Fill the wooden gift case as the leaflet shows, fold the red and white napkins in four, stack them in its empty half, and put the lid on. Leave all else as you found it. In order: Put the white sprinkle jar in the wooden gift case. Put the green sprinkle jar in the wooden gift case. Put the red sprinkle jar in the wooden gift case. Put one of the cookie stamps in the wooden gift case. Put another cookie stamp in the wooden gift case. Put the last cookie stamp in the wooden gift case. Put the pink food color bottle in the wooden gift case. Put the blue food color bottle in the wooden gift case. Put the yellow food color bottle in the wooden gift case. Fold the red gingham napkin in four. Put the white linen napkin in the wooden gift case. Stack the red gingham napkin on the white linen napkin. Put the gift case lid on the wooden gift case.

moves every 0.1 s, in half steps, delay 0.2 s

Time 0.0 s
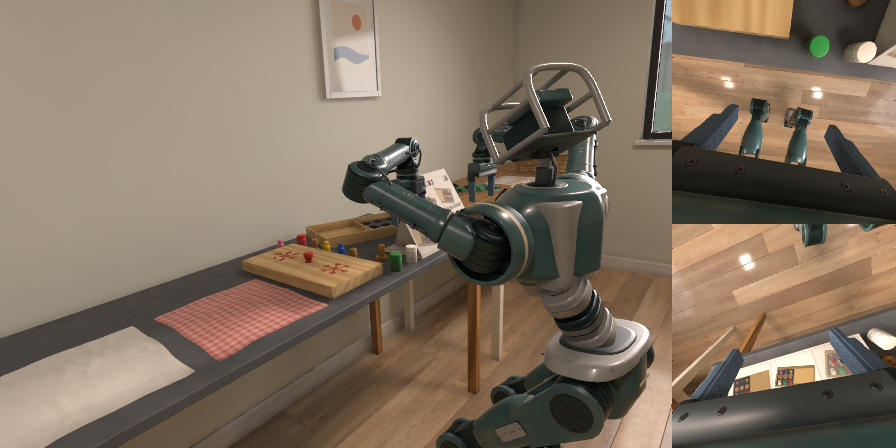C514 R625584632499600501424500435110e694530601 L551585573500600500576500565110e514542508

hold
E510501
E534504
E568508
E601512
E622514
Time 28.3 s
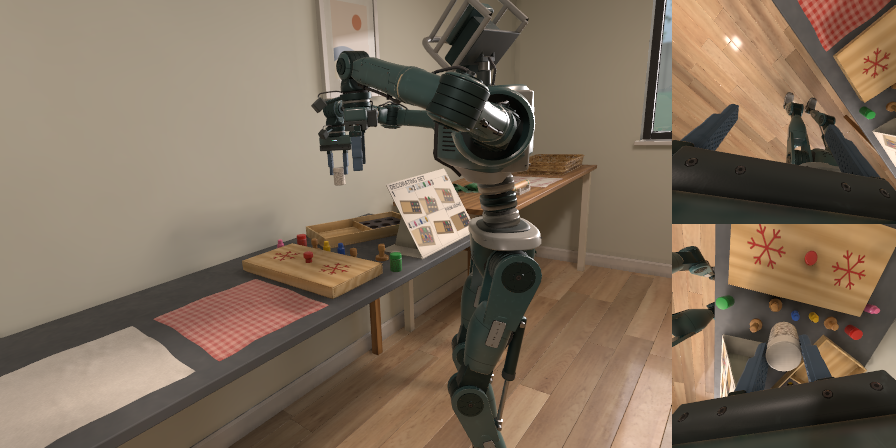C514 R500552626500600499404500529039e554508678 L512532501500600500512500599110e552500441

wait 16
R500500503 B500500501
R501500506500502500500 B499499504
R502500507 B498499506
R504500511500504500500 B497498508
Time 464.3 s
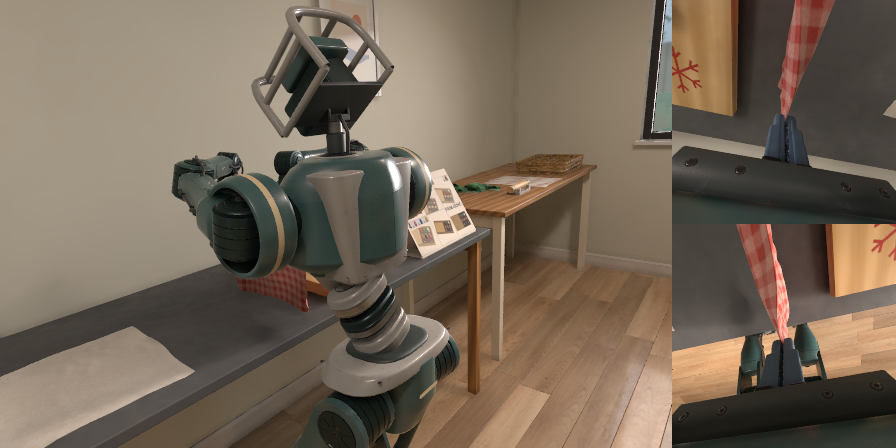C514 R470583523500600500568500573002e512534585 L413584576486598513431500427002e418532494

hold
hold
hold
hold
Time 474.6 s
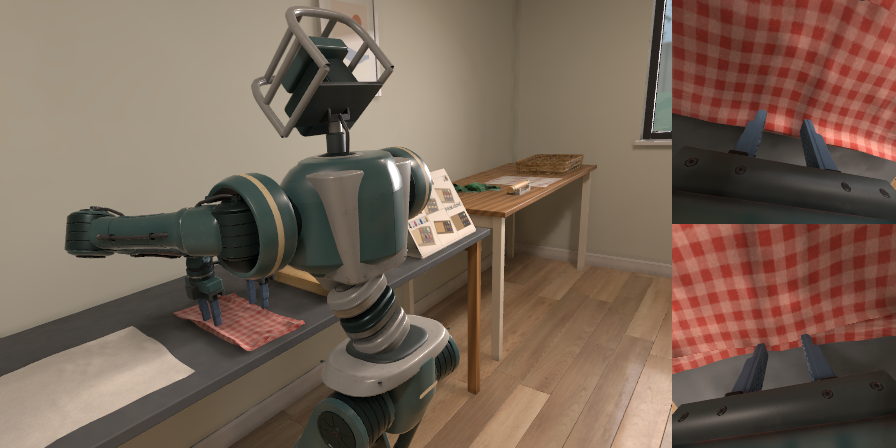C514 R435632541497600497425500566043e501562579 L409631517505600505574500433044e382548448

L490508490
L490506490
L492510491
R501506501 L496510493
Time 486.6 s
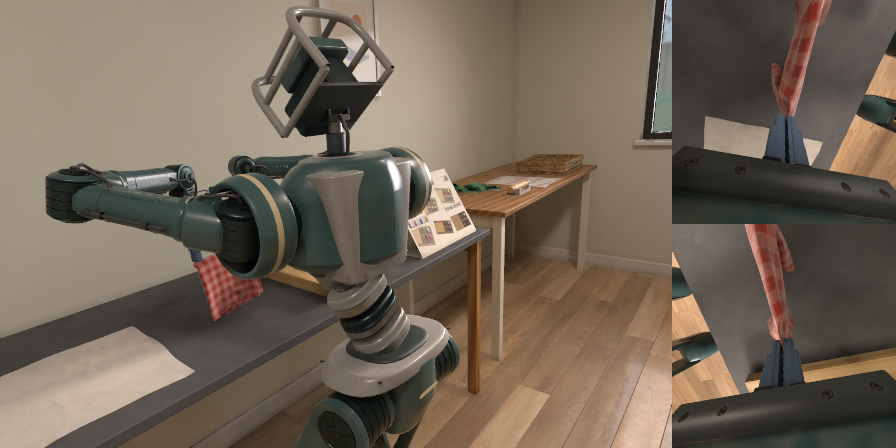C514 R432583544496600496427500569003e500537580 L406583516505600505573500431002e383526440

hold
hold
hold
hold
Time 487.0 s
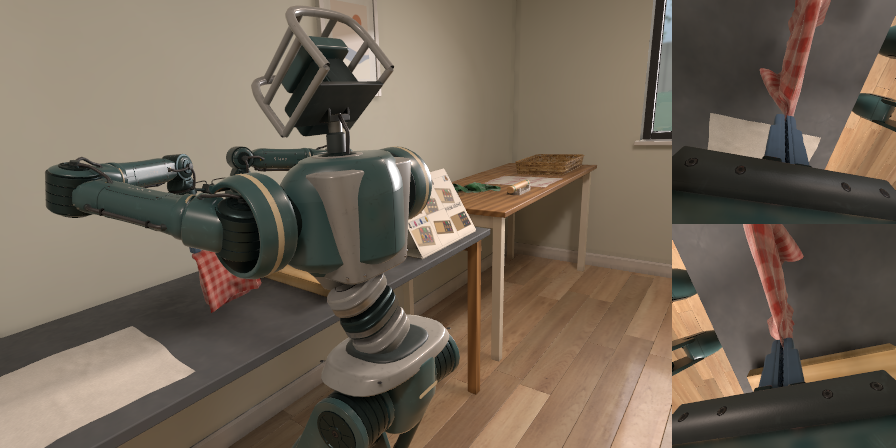C514 R432579544496600496427500569003e500536580 L405580516505600505573500431002e383525440

hold
hold
hold
hold
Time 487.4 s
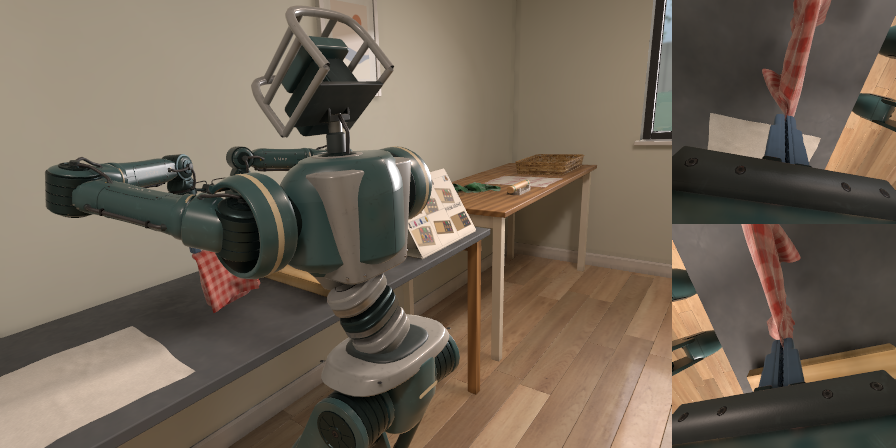C514 R432579544496600496427500569003e500536580 L405580516505600505573500431002e383525440

hold
hold
hold
hold
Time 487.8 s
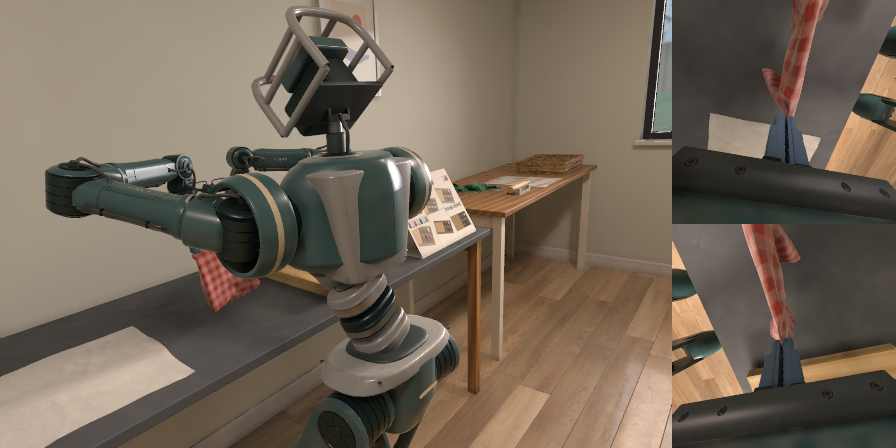C514 R432579544496600496427500569003e500536580 L405580516505600505573500431002e383525440

hold
hold
hold
hold
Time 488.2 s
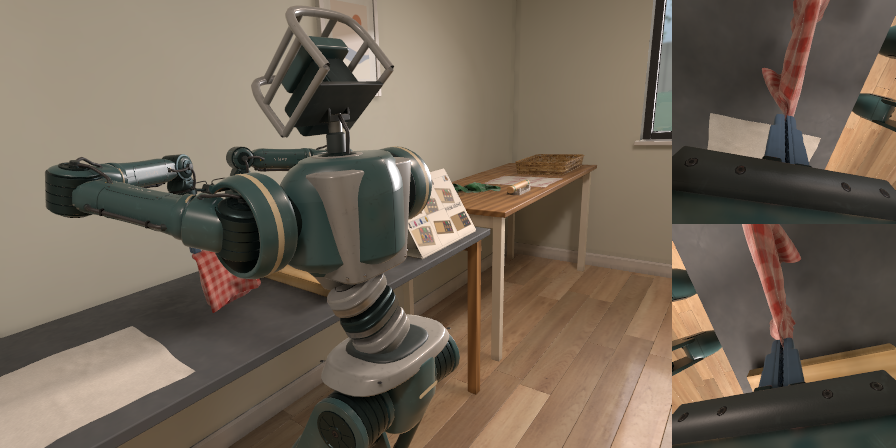C514 R432579544496600496427500569003e500536580 L405580516505600505573500431002e383525440

hold
hold
hold
hold
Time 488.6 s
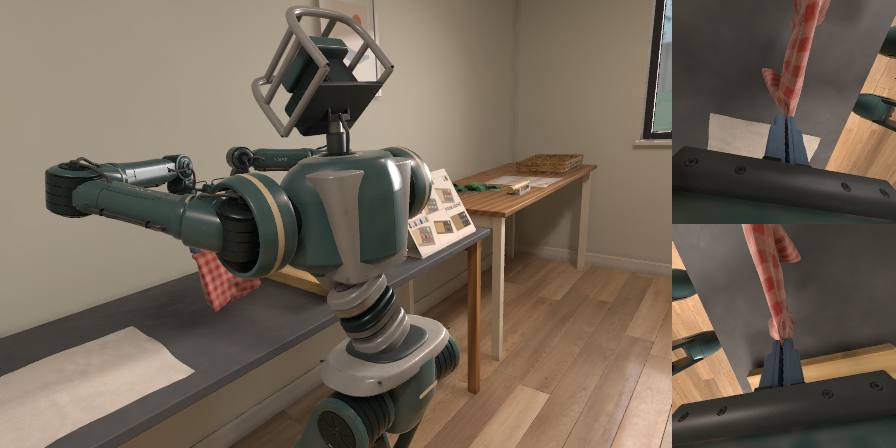C514 R432579544496600496427500569003e500536580 L405580516505600505573500431002e383525440

hold
hold
R490500510501500501500 L488498508501502501500
R478500521504500504500 L477498519503500503500
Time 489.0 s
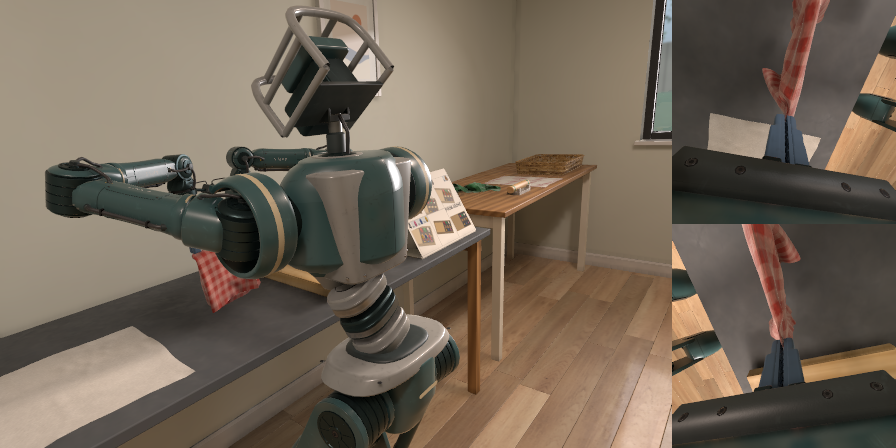C514 R432579544496600496427500569003e500536580 L405580516505600505573500431002e383525440

R467500532505502506500 L467498532504500504500
R462500539505502506500 L461496537505500506500
R461500540507500507500 L458496540507500507500
R459500538507500507500 L459496538508500509500
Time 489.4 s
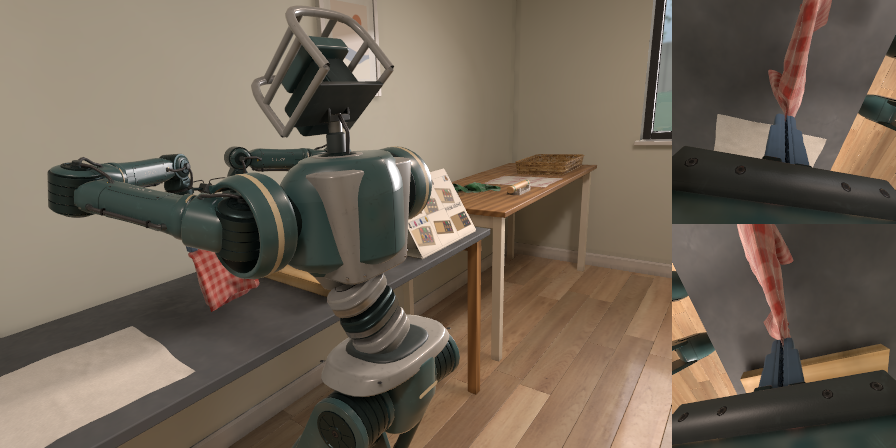C514 R427579549494600499428496569003e498535579 L400580521503600507572503431002e383525443

R458498540507500507500 L458496537508498509500
R458498540507500507500 L456494538507498507500
R459500538508500509500 L458496540507500507500
R461502540508502509500 L459498538507500507500
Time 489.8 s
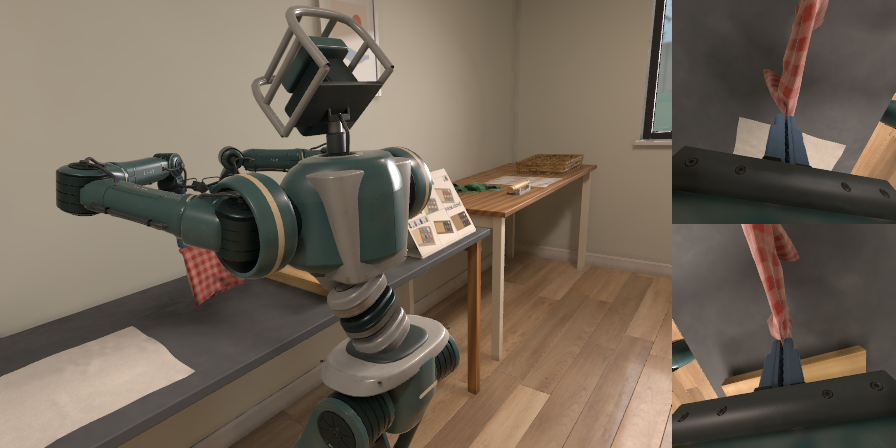C514 R418579557489599503428490569003e495535577 L392579529497599513573511432002e384525448

R459504538508502509500 L459502538507500510500
R458506540510500510500 L456504538508498512500e508498520
R459508538511500512500 L459506538511498512500
R459508541512500513500 L459508538512498513500
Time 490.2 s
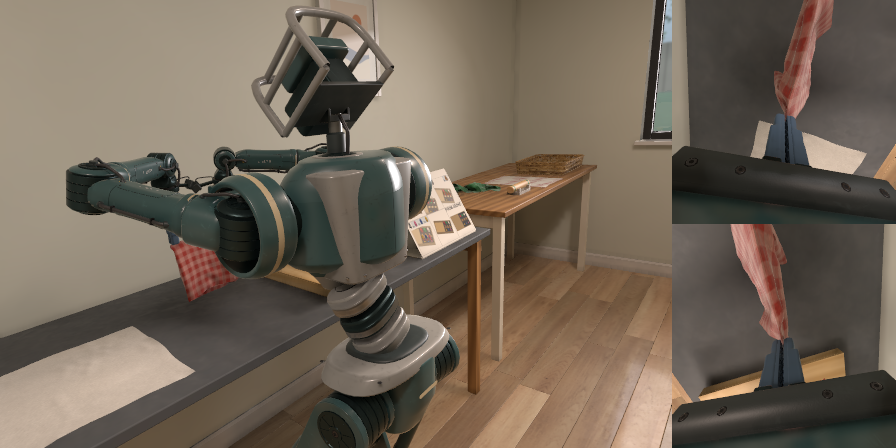C514 R410580565483598509430482569003e491536575 L383579537491598517572518433002e386526453

R459510541512502513500 L459512538512500513500
R459512538512502513500 L458512540512500513500
R461512537512502513500 L461512537511498512500
R464510534511500512500 L462510533510498510500
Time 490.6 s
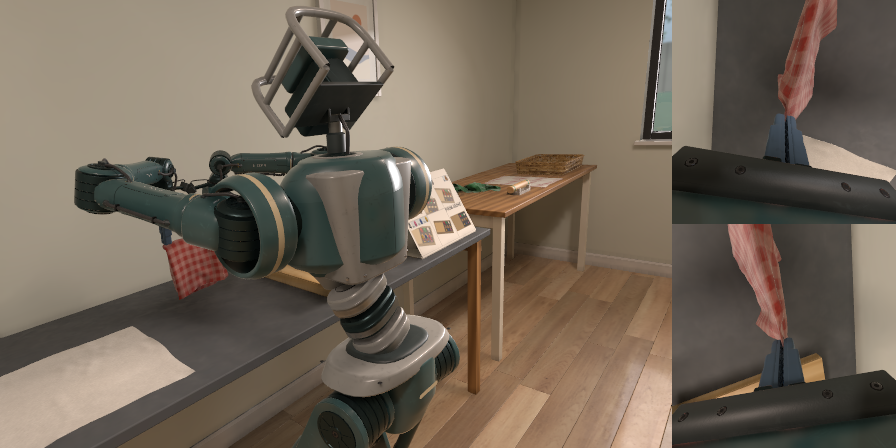C514 R401582574475595517432470567003e489537573 L374581546483595525570530435002e387528457

R472508526508500509500 L472506526508498509500
R480504519507500507500 L480506519507500507500
R490502510 L490504510504500504500
L494500503
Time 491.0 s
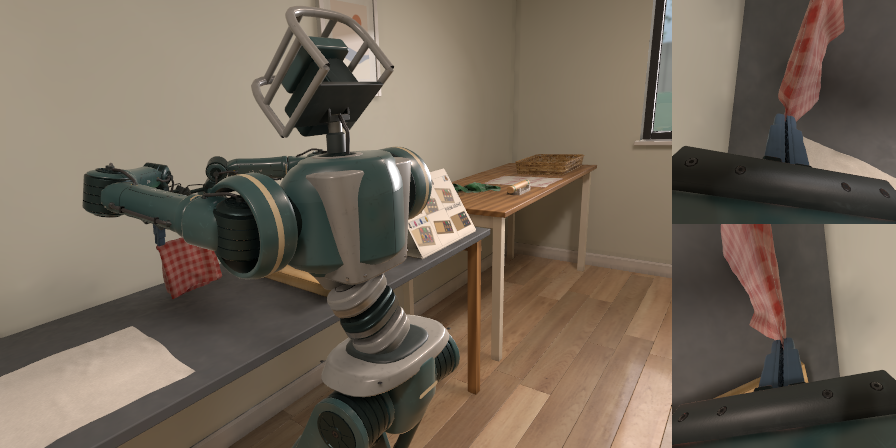C514 R394584580468592523435461565002e486539571 L367583552476592531569539438002e388530460

hold
hold
hold
hold
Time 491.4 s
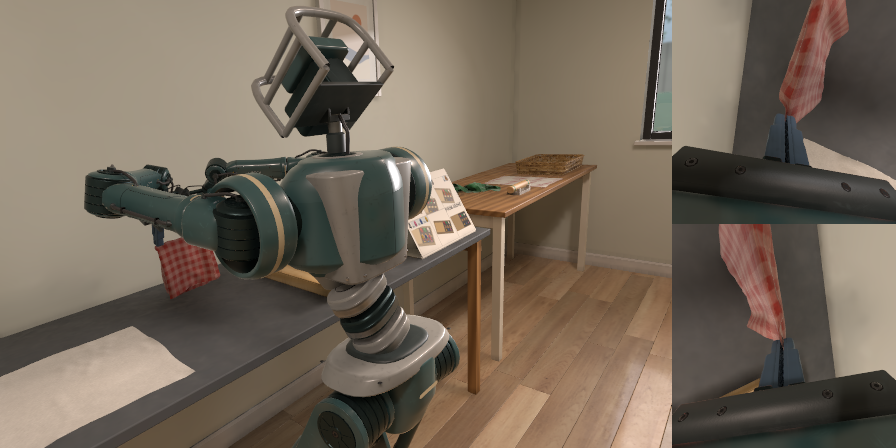C514 R393584581467591524435459564002e486539571 L366583553475591532568540439002e388530460

hold
hold
hold
L500500500
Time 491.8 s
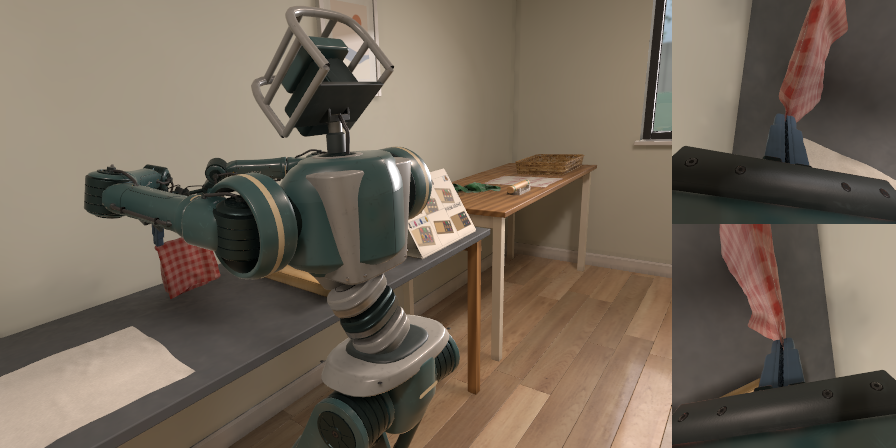C514 R393584581467591524435459564002e486539571 L366583553475591532568540439002e388530460

hold
hold
hold
hold
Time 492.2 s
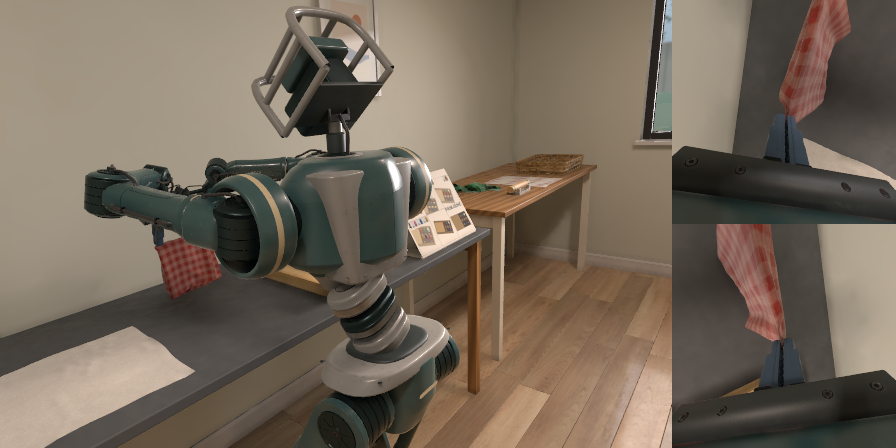C514 R393584581467591524435459565002e486539571 L366583553475591532568540439002e388530460

hold
hold
hold
hold
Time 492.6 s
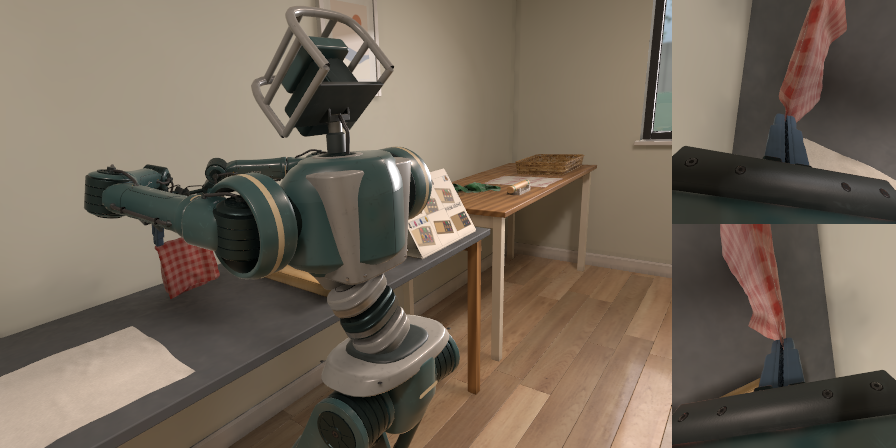C514 R393584581467591524435459565002e486539571 L366583553475591532568540439002e388530460

hold
hold
hold
hold
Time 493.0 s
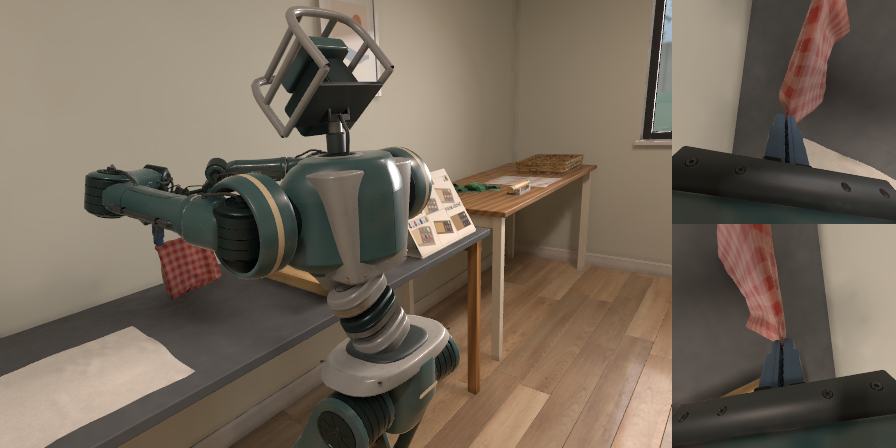C514 R393584581467591524435459565002e486539571 L366583553475591532568540439002e388530460

hold
hold
hold
hold
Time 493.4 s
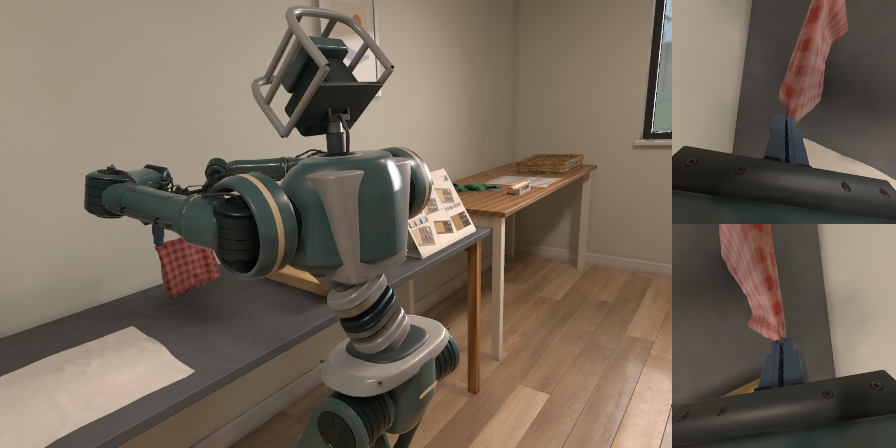C514 R393584581467591524435459565002e486539571 L366583553475591532568540439002e388530460

hold
hold
R504512496 L506512495
R512524489500500497500 L512524489499500499500
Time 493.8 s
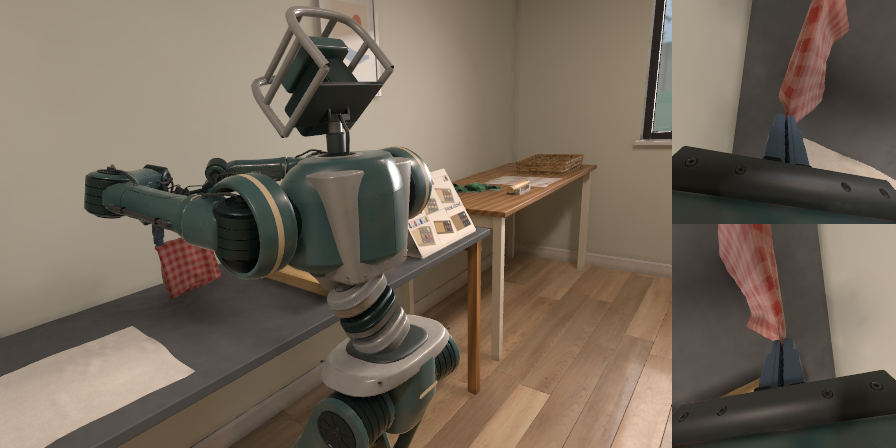C514 R393584581467591524435459565002e486539571 L366583553475591532568540439002e388530460

R520534481499500496500 L520534481
R526536475496500496500 L525534474497498497500
R535534470495500494500 L533532468496500496500
R536526466495500494500 L536528466496500496500
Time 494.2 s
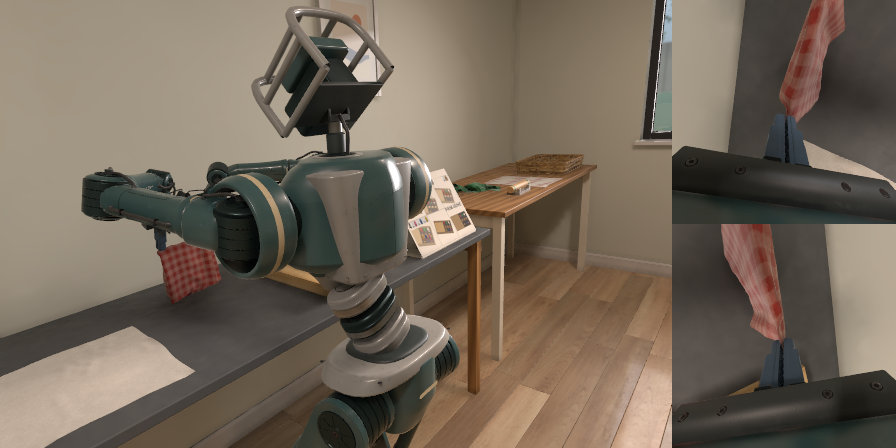C514 R396589578469592524435461565002e488541573 L369588550476592532568539438002e386532457

R538524464496500496500 L538524464496500496500
R538524464496500496500 L535524464495500494500
R536528466495500494500 L535526467495502494500e494500479
R533530468495500494500 L535532467496502496500e495500483
